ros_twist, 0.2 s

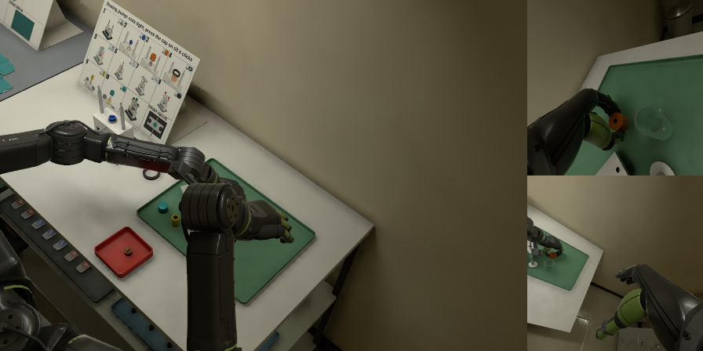R 418 -326 1227, 0 0 -100, 100 0 0, 96, tips 15 -12 123, 21 106 124, 4 106 125, -13 107 122, -28 104 102. L 625 -46 850, 0 0 -100, -83 56 0, 28, tips 15 -26 124, 23 -69 125, 7 -68 125, -10 -41 59, -22 -40 54. Base. Camera 9 -709 2017, 50 46 -74, 75 -65 11

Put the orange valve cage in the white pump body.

right_twist: {linear: {x: 0.000, y: 0.000, z: 0.000}, angular: {x: 0.00, y: 0.00, z: 0.00}}
right_gripper: {position: 0.096}
right_thumb: {thumb_x: 0.000, thumb_y: 0.000, thumb_z: 0.000}
right_index: {index_x: 0.000, index_y: 0.000, index_z: 0.000}
right_middle: {middle_x: 0.000, middle_y: 0.000, middle_z: 0.000}
right_ring: {ring_x: 0.000, ring_y: 0.000, ring_z: 0.000}
right_little: {little_x: 0.000, little_y: 0.000, little_z: 0.000}
left_twist: {linear: {x: -0.024, y: 0.140, z: 0.161}, angular: {x: -0.01, y: -0.01, z: 0.06}}
left_gripper: {position: 0.013}
left_thumb: {thumb_x: 0.000, thumb_y: 0.000, thumb_z: 0.000}
left_index: {index_x: 0.000, index_y: 0.000, index_z: 0.000}
left_middle: {middle_x: 0.000, middle_y: 0.000, middle_z: 0.000}
left_ring: {ring_x: 0.000, ring_y: -0.003, ring_z: -0.007}
left_little: {little_x: -0.001, little_y: -0.003, little_z: -0.006}
cmd_vel: {linear: {x: 0.000, y: 0.000}, angular: {z: 0.00}}
